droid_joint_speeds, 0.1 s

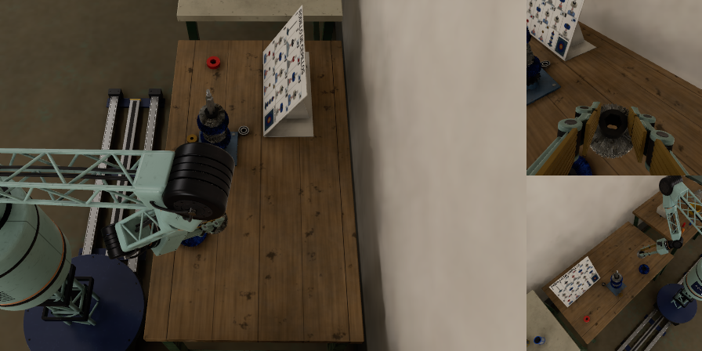R joints 98 72 146 -34 -80 -27, 137 -577 212, 48 -61 -64, -79 -61 -1, 44. Torso joints 341. Base. Camera -522 -760 1712, 47 1 -88, 1 -100 -1

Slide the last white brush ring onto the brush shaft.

[-0.50, -0.32, 0.01, 0.34, 0.12, 0.42, 0.80, 0.000, 0.000, 0.000, 0.00]
